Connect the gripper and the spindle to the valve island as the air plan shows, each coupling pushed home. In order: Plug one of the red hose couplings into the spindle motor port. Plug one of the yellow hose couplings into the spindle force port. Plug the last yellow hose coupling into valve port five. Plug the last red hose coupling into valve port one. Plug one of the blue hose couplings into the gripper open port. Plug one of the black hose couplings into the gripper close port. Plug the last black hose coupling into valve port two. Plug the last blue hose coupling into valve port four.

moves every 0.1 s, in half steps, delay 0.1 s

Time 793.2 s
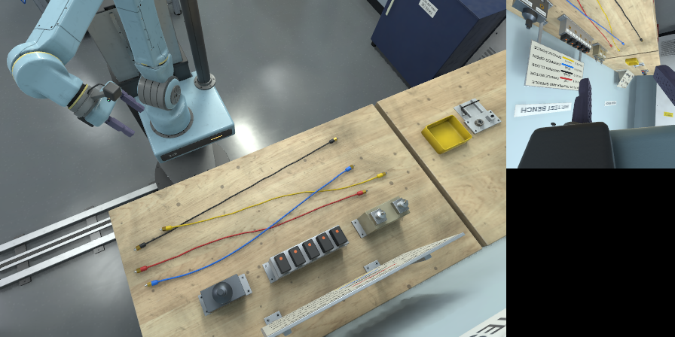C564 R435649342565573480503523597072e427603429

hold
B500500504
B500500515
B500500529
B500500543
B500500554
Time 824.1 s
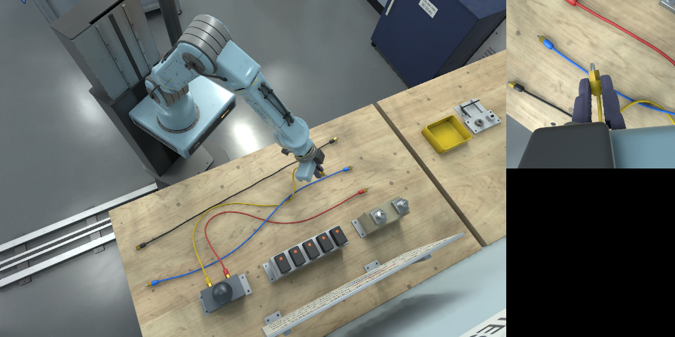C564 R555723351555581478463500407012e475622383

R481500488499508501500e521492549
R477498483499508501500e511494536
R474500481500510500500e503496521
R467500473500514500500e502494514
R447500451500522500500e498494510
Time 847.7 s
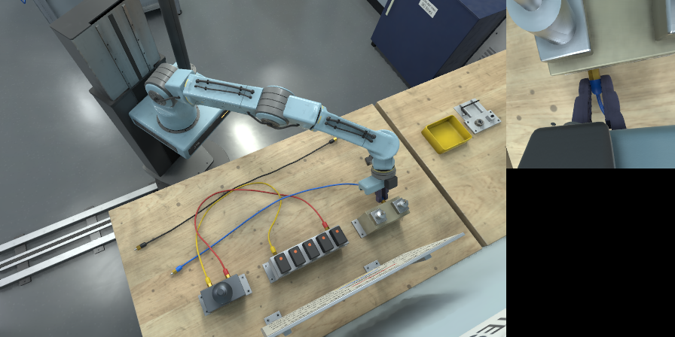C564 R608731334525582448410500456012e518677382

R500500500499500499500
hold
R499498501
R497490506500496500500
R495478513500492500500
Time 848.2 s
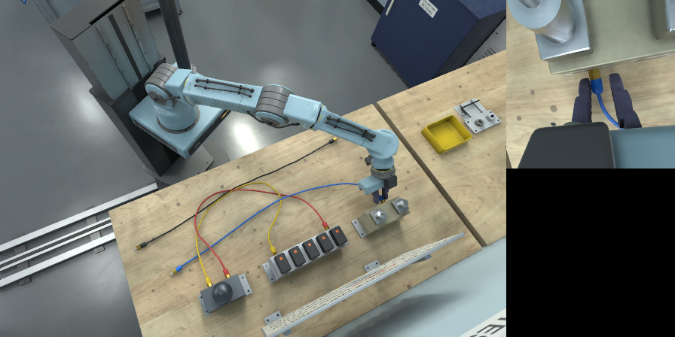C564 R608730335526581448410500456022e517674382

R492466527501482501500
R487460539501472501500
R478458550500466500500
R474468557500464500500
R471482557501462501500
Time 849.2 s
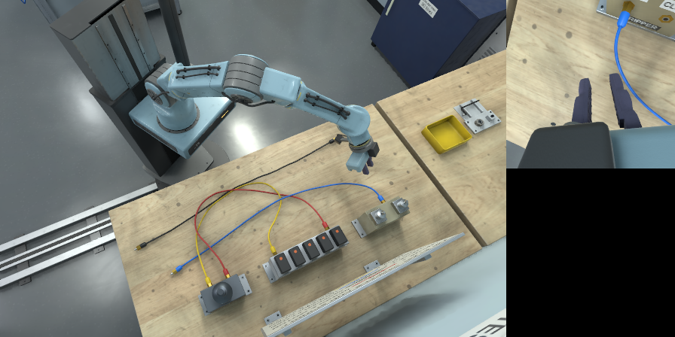C564 R596720359550582471450499413022e498644378

R468504548501464501500
R468504551501462501500
R468504551500462500500
R467504550500464500500
R467504550501464501500
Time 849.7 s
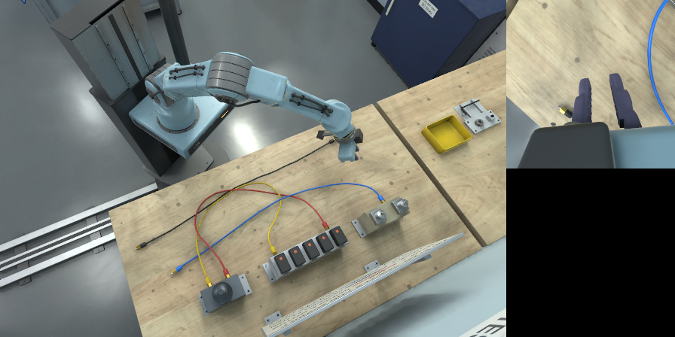C564 R587722373556582490483499401022e489638373

R468504548501462501500
R468504548501462501500e473510459
R467506550500464500500e476514459
R468514548500464500500e482522460
R470524544501462501500e489530459
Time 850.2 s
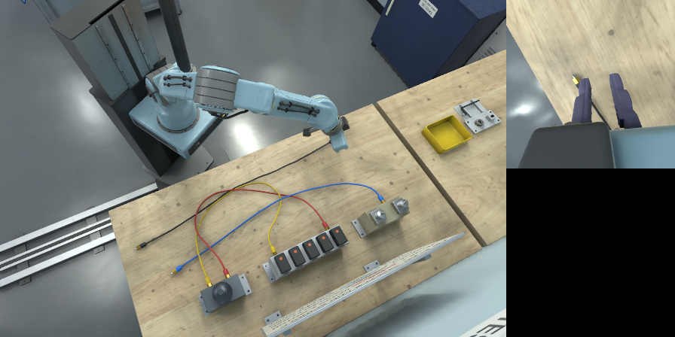C564 R577724388555583511522499403022e481640363

R477534534501464501500e495544453
R483540526501466501500e501554450
R489538515501470501500
R494528505501478499500
R497516503501488499500
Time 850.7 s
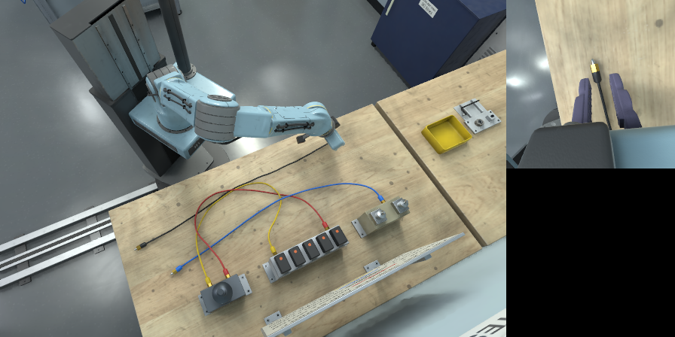C564 R572732394549583527549500413022e481650353

R500504500500496500500
hold
R500500500
R500502503
R501516504
R504532504500498500500
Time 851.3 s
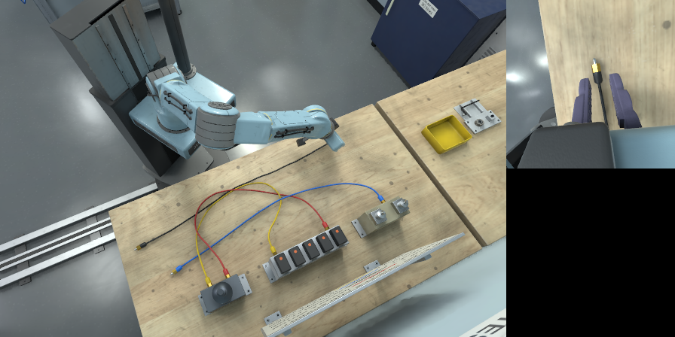C564 R572733395548583529552500414022e481654351

R505538506
R505534506
R501524504
R500512500
R500504500
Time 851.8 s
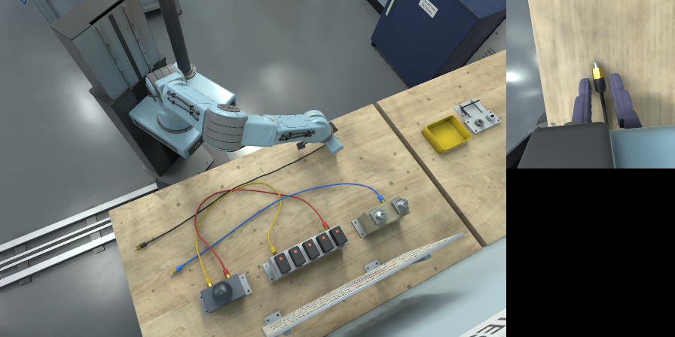C564 R573742396548583529552500415022e486657351

R500502500
R500500500500500500477
hold
hold
hold
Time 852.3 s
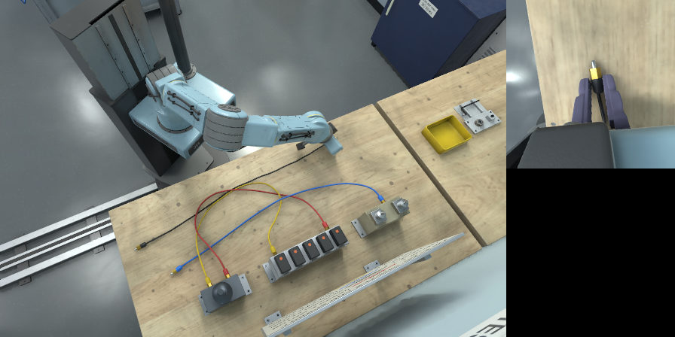C564 R573742396548583529552500415013e486658352

hold
hold
R500498500
R500488500500502500500
R500476497500506500500
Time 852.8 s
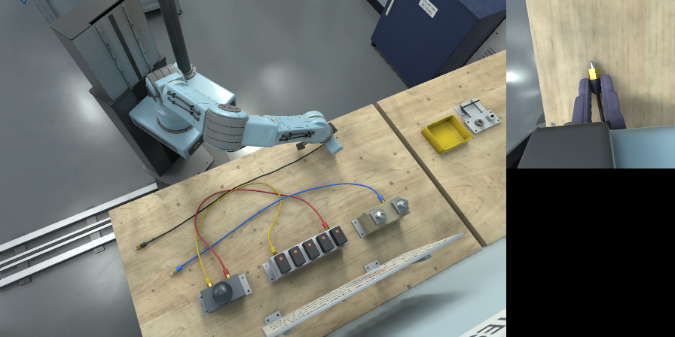C564 R573742396548583529552500415012e486658351

R503460492500518500500
R506446483500530500500
R511438474500536500500e484438539
R513440461500536500500e483448535
R515454454500536500500e490458536
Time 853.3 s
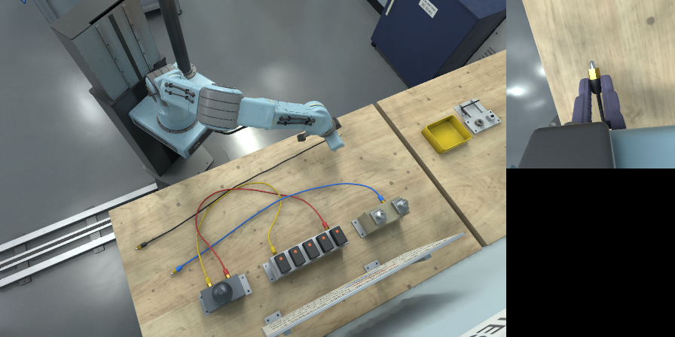C564 R575730392553583519534500406012e483645359

R516466453500538500500
R518484448499538501500
R516496447499538501500
R516500450500536500500
R516500450500536500500
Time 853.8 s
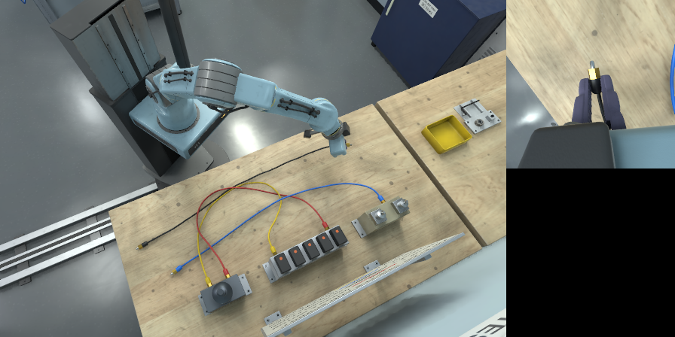C564 R579723378556583499499500400012e483637369

R516500450500538500500
R515500451500538500500
R515498451499536501500
R513500450499536501500
R515500451500538500500
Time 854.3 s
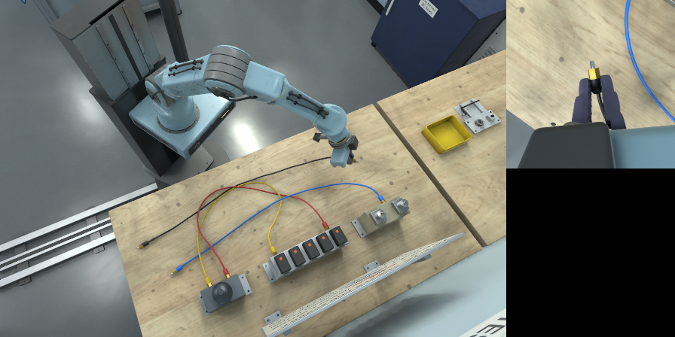C564 R583723364552583480464500407012e489636376

R515500451500538500500e524516508
R515502448500538500500e525520504
R513502450500536500500e527522505
R514500447497538500500e530528505
R516500444499538501500e532534503
